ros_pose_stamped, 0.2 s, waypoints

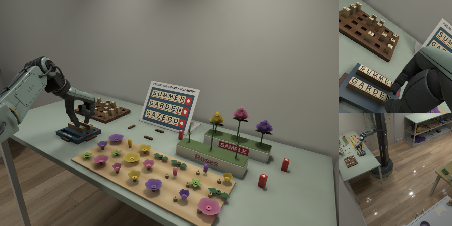R 208 328 68, 1 3 -100, 78 63 2, 9, tips 19 37 148, 21 75 150, 8 54 77, -14 51 69. Camera 351 -544 445, 22 90 -38, 97 -23 3
pose: {position: {x: 0.2083, y: 0.3284, z: 0.0677}, orientation: {x: -0.431, y: -0.902, z: -0.014, w: 0.004}}
gripper: {position: 0.0086}
thumb: {thumb_x: 0.0191, thumb_y: 0.0369, thumb_z: 0.1483}
index: {index_x: 0.0208, index_y: 0.0755, index_z: 0.1503}
middle: {middle_x: 0.0082, middle_y: 0.0537, middle_z: 0.0772}
ring: {ring_x: -0.0135, ring_y: 0.0513, ring_z: 0.0689}

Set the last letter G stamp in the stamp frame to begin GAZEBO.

pose: {position: {x: 0.2375, y: 0.4033, z: 0.0881}, orientation: {x: -0.431, y: -0.902, z: -0.013, w: 0.004}}
gripper: {position: 0.0093}
thumb: {thumb_x: 0.0192, thumb_y: 0.0364, thumb_z: 0.1484}
index: {index_x: 0.0205, index_y: 0.0757, index_z: 0.1503}
middle: {middle_x: 0.0082, middle_y: 0.0527, middle_z: 0.0878}
ring: {ring_x: -0.0135, ring_y: 0.0487, ring_z: 0.0792}
